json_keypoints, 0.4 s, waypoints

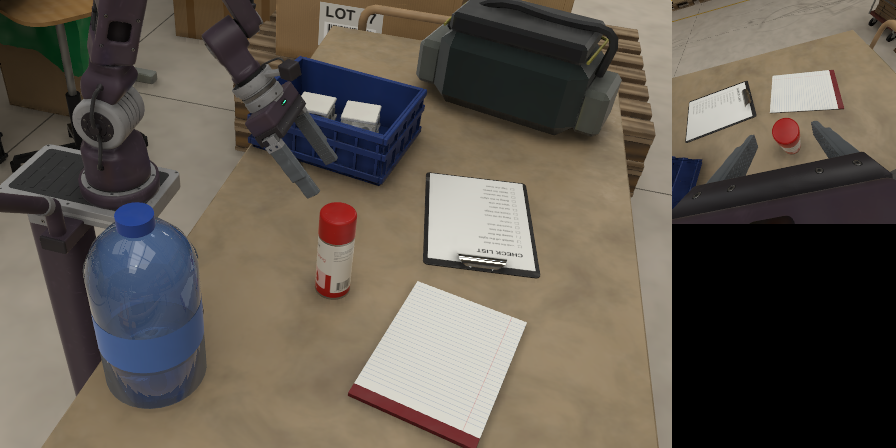R 425 88 249, 63 -1 -78, -2 -100 0, 92. Camera 657 -841 905, -16 77 -62, 96 26 6
{"arm": {"points": [349.4, 89.5, 342.3, 426.4, 143.6, 249.2, 424.0, 31.9, 249.3]}}

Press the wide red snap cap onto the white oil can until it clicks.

{"arm": {"points": [347.0, 89.4, 350.8, 423.7, 143.6, 257.5, 421.3, 31.9, 257.6]}}
